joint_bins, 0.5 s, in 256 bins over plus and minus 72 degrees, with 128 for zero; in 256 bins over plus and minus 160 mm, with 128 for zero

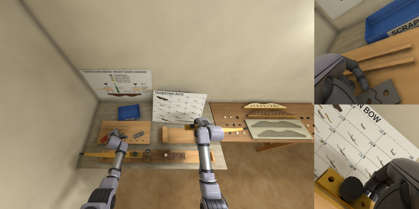R joints 6 1 99 1 -68 0, 516 -278 205, 0 -1 -100, 100 0 0, 33, tips 15 23 124, 23 71 125, 5 70 125, -12 43 56, -28 40 51. L joints 11 1 51 -32 -33 54, 505 322 21, 0 0 -100, -86 -51 0, 22, tips 15 -20 108, 23 -70 109, 5 -44 64, -12 -42 57, -28 -39 52. Torso joints 719. Base. Head 0 58. Camera 229 0 968, 53 0 -85, 0 -100 0

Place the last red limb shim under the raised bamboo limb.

128 128 128 128 128 128 47 128 128 128 128 128 128 128 128 128 128 128 128 128 128 128 126 128 135 132 124 123 76 128 129 128 128 125 128 128 129 135 128 129 134 128 129 133 128 128 128 128 128 128
